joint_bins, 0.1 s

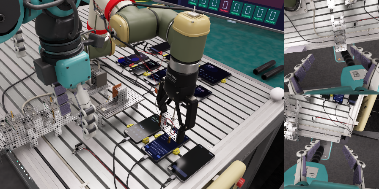R joints -5 8 124 -1 86 5, 467 -145 295, 7 0 -100, -1 -100 0, 83. L joints 6 13 122 0 90 -2, 486 222 296, 0 0 -100, 5 -100 0, 116. Torso joints 238. Camera 266 -510 662, 59 55 -59, 72 -69 7

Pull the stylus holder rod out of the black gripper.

128 135 136 126 114 132 94 138 128 128 128 128 128 255 128
